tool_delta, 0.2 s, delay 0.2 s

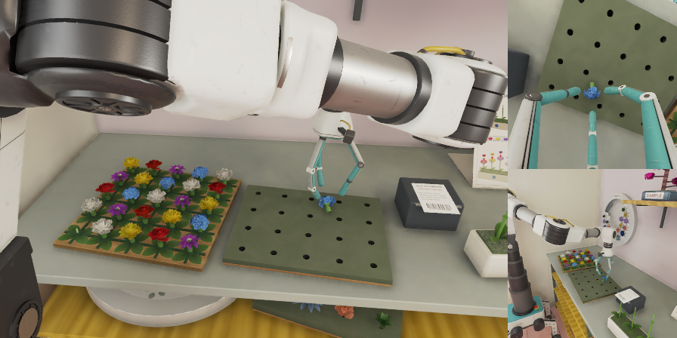R 178 533 789, 1 100 -5, -96 3 29, 55, tips 0 -34 199, 30 17 199, -29 17 199. Base. Camera 604, 0 52 86, 100 -1 0

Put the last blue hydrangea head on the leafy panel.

R501500530506509498501t500501500i500500500m500500500 B500500500
